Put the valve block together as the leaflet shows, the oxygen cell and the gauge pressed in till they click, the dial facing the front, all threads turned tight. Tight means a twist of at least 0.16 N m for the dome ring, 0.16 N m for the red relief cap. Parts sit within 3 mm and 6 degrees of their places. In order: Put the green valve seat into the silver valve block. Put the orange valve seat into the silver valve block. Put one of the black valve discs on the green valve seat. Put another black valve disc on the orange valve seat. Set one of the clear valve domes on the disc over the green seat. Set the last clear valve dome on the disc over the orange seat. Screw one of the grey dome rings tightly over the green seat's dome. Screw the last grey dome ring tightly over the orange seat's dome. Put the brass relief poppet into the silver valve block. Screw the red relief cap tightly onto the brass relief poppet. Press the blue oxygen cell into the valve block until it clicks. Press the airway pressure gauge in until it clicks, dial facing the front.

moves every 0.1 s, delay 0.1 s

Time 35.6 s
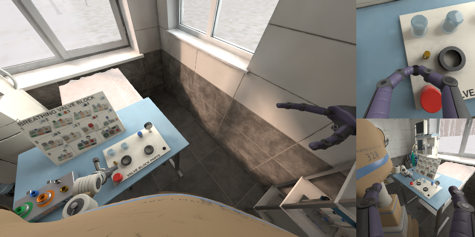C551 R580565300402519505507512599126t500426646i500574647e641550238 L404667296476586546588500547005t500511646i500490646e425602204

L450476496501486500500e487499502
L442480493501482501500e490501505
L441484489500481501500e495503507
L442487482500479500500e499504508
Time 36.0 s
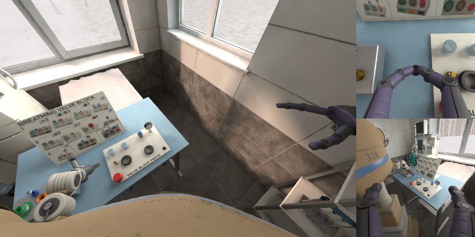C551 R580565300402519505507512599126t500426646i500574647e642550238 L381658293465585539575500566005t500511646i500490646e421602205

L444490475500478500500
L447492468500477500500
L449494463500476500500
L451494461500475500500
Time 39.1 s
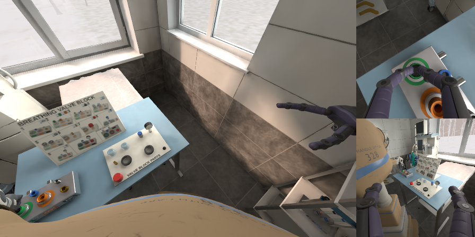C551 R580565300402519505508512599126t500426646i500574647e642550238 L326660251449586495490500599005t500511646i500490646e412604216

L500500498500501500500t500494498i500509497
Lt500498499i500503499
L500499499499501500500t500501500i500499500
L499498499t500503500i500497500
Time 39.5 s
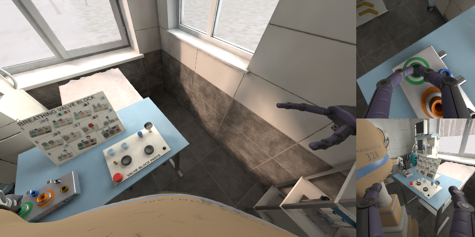C551 R580565300402519505508512599126t500426646i500574647e642550238 L326659251449586495491500600006t500512646i500489646e412604216

L499493499t500505500i500495500
L501486501500501500500t500507500i500493500
L510481508500506500500
L522480517500512500500i500497500
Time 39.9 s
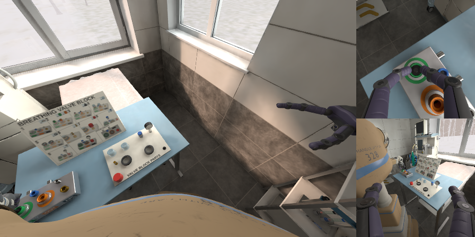C551 R580565300402519505508512599126t500426646i500574647e642550238 L328655253449586497495501600020t500519646i500482646e414605216

L535488527500519500500
L544497534500524501500
L549502538501527501500e524499488
L549504539501527500500e518497488
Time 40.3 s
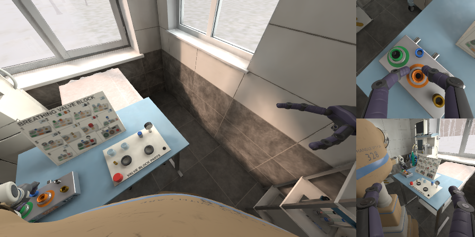C551 R580565300402519505507512599126t500426646i500574647e642550238 L345652267449585513527501596021t500520646i500482646e424606213

L548505539501527500500e512497489
L548506539501527500500e507496490
L549506539501527500500e503497494
L549505539501527500500e500499498
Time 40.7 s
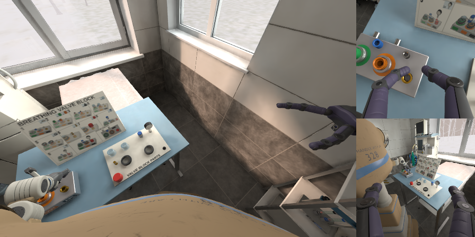C551 R580565300402519505507512599126t500426646i500574647e642550238 L366654284457585532561501579022t500520646i500482646e426604208

L551506538501527499500e499500500
L551506535502526499500
L552506531502525500500
L555507528502525500500
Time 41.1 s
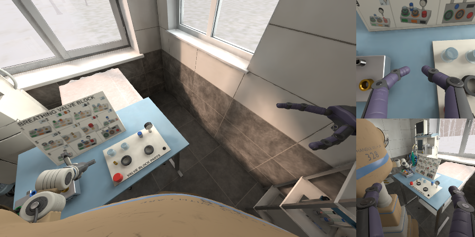C551 R580565300402519505508512599126t500426646i500574647e642550238 L388656300472584546586501551022t500520646i500482646e426604209

L558507524503524500500
L558507521503523500500e503501502
L559507519503522500500e503502504
L559507518503522500500e504503507
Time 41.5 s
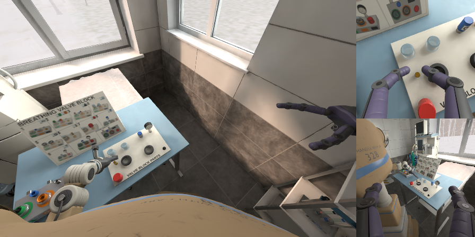C551 R580565300402519505508512599126t500426646i500574647e642550238 L413659310488582556598501519022t500520646i500482646e428605210

L560508518504523500500e505505510
L559507518504522499500e504506514
L559507518503522499500e503506519
L557506518503522499500
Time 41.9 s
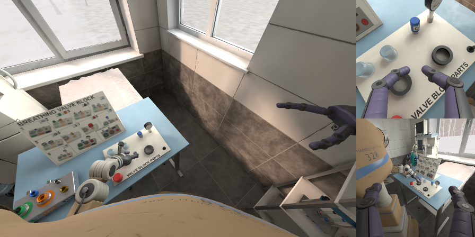C551 R580565300402519505507512599126t500426646i500574647e641550238 L439663319507579560599501487022t500520646i500482646e430607216

L558506519503523499500
L558506519503522498500
L555507518502521498500
L550508516502519498500
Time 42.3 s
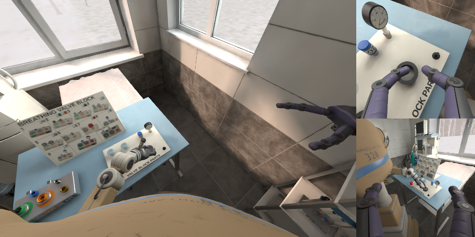C551 R580565300402519505508512599126t500426646i500574647e641550238 L464666327527577558590501456022t500520646i500482646e432610228

L537509512502514498500
L523508507501509498500
L510505502
L502501500
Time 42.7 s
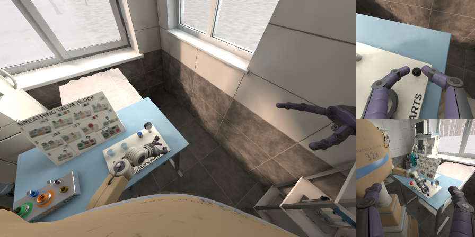C551 R580565300402519505508512599126t500426646i500574647e641550238 L476670331537575555583500444022t500520646i500482646e434610236

hold
hold
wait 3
L498498499
hold
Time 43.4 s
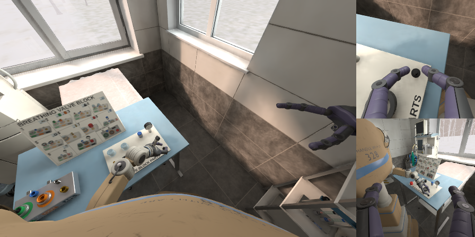C551 R580565300402519505507512599126t500426646i500574647e641550238 L476670331537575555583500444022t500520646i500482646e434610236

L498499499
hold
hold
L499505500
L499512500
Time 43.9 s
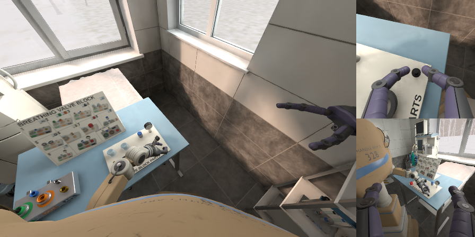C551 R580565300402519505507512599126t500426646i500574647e641550238 L476671331537575555583500444022t500520646i500482646e434610236

L499513499
L499511499
L499505499
L499501499
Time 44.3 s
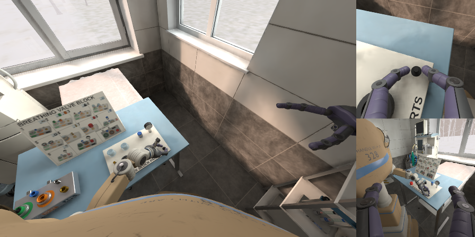C551 R580565300402519505507512599126t500426646i500574647e641550238 L476676331537575555583500444022t500520646i500482646e434610238

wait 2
Lt500496500i500505500
hold
Lt500496500
Lt500496500i500505500
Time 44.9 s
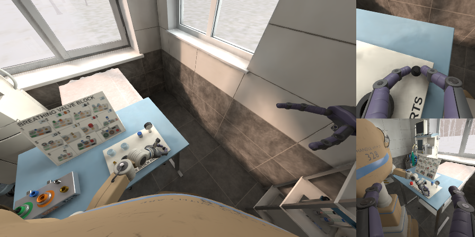C551 R580565300402519505507512599126t500426646i500574647e641550238 L476676331537575555583500444014t500516646i500485646e434610238

Lt500496500i500505500
Lt500496500i500505500
Lt500498500i500502500
Lt500498499i500505498
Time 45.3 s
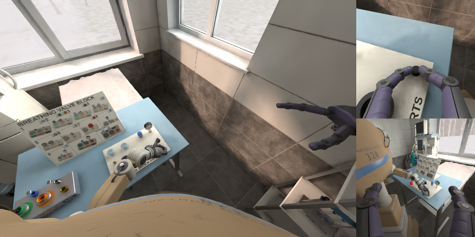C551 R580565300402519505507512599126t500426646i500574647e641550238 L476676331537575555583500444007t500513646i500489647e434610238

Lt500495497i500510495
Lt500492496i500513494
L499498499
L499494499
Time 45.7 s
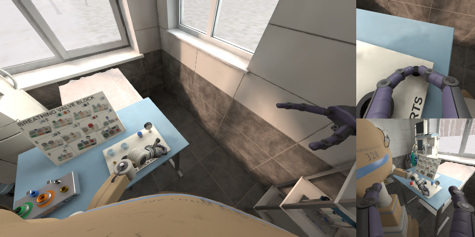C551 R580565300402519505507512599126t500426646i500574647e641550238 L476676331537575555583500444005t500512645i500490646e434610238

L497489498
L486484492500496500500
L473482485500492500500
L460482479500487500500e488497466
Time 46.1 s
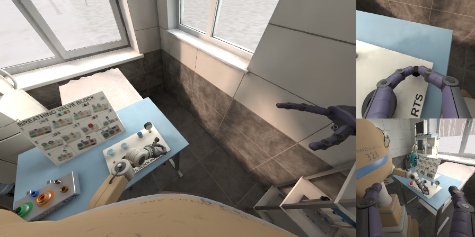C551 R580565300402519505507512599126t500426646i500574647e641550238 L472671329535575556585500447005t500512645i500490646e433610231

L452484475500484500500
L448485473500483500500
L447486473500483500500
L446486473500482500500
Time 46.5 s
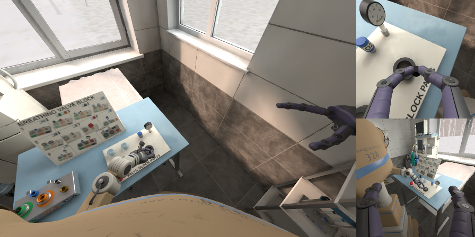C551 R580565300402519505507512599126t500426646i500574647e642550238 L452664319522576562594500467005t500512645i500490646e428607215

L447486473500482500500
L448487473500482500500
L445487472500481501500
L445489472500481501500
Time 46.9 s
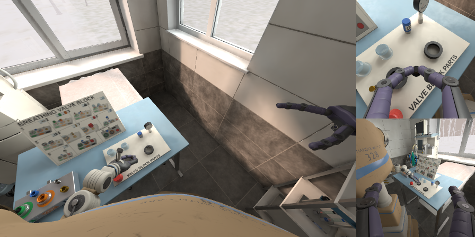C551 R580565300402519505507512599126t500426646i500574647e642550238 L430659308505576565600499493005t500512645i500490646e426600201

L447491473500481500500
L447493473500479500500
L447495473500479500500
L446497472500478500500
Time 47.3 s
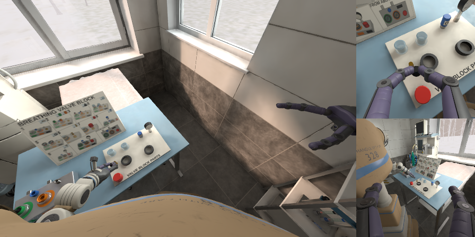C551 R580565300402519505507512599126t500426646i500574647e642550238 L407655296486576564598499522005t500512645i500490646e425594193

L446498472500477501500
L447499472500478501500e501494493
L447499472500478501500e496495495
L445499472500477500500
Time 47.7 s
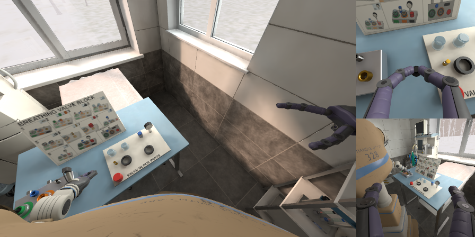C551 R580565300402519505507512599126t500426646i500574647e642550238 L384655284467576556586500551005t500512645i500490646e424591189

L445499472500477500500
L446499473500477501500
L447499474500478501500
L450500475500479500500
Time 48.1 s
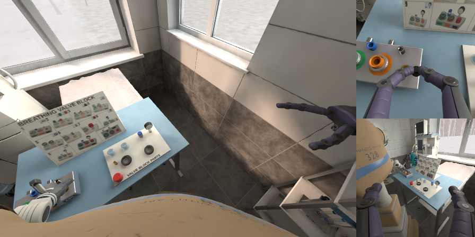C551 R580565300402519505508512599126t500426646i500574647e642550239 L362655272450575542564500577005t500512645i500490646e421592190

L455502478500481500500
L466504483500486501500
L478506489499491501500
L489504494499495500500
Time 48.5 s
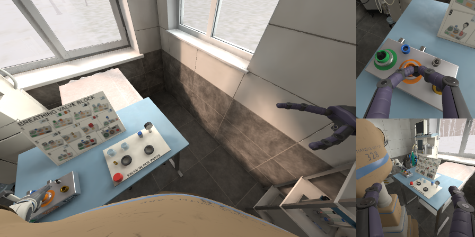C551 R580565300402519505508512599126t500426646i500574647e642550238 L345656264441575530545500590005t500512645i500490646e418594194

hold
hold
hold
hold
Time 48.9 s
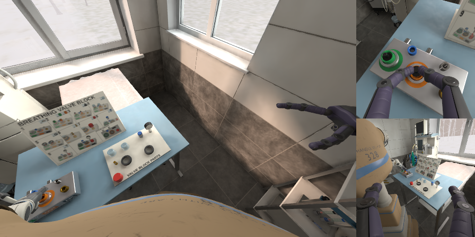C551 R580565300402519505508512599126t500426646i500574647e642550238 L343657263440575527542500591005t500512645i500490646e417594195

hold
L499500500
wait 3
L500501499
L499502499
L499504499
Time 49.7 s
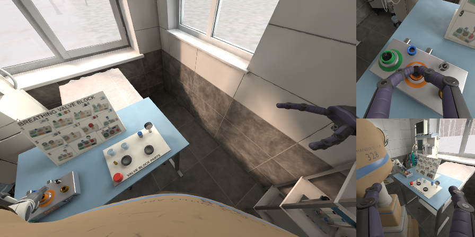C551 R580565300402519505508512599126t500426646i500574647e642550238 L343657263440575527542500591005t500512645i500490646e418595195

L499504499e498500500
L499505499e498500500
L499504499e499500500
L499503500
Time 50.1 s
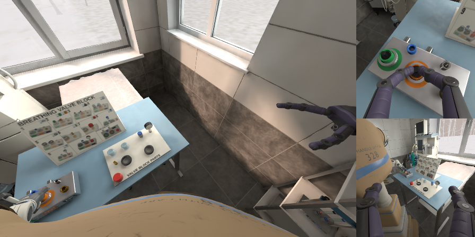C551 R580565300402519505508512599126t500426646i500574647e642550238 L343659263440576527542500591005t500512645i500490646e417595195

hold
hold
hold
hold
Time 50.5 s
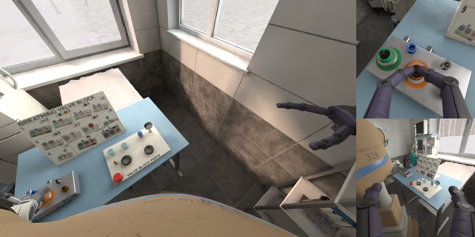C551 R580565300402519505508512599126t500426646i500574647e642550238 L343660263440575527542500591005t500512645i500490646e417595195

Lt500496499i500506498
L500499499500501500500t500499500i500501500
Lt500502500i500498500
L499498499t500504500i500496500
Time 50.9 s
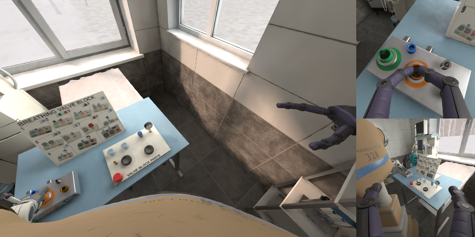C551 R580565300402519505508512599126t500426646i500574647e642550238 L343660263441575528543500590007t500513646i500489647e417594195

L499493499499500501500t500511500i500488500
L500486501499501501500t500524500i500477500
L508483508500503500500t500517500i500481500
L517484517501505499500
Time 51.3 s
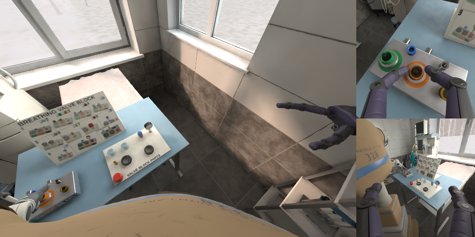C551 R580565300402519505508512599126t500426646i500574647e642550238 L345655264440575529545501590046t500533646i500470647e417594194

L527493528500508499500t500501500i500496500
L535500537500510500500e507510512
L538505541500511500500e508513516
L538507540500511500500e509514519
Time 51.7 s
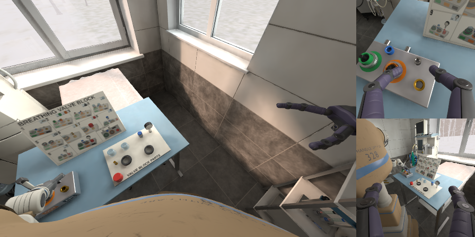C551 R580565300402519505508512599126t500426646i500574647e642550238 L359654279445576536556501583051t500534646i500467647e420597198

L538508540500511499500e509514520
L538508541501512499500e507513522
L537509541501514500500
L536509540500515500500
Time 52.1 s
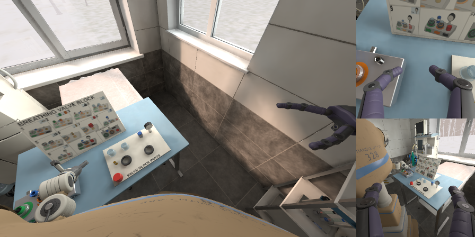C551 R580565300402519505508512599126t500426646i500574647e642550238 L375658297453575546570501571051t500534646i500467647e423603207

L536509540500516499500
L535509540500516499500
L532509537501516499500e495507522
L528509533501515499500e494506520
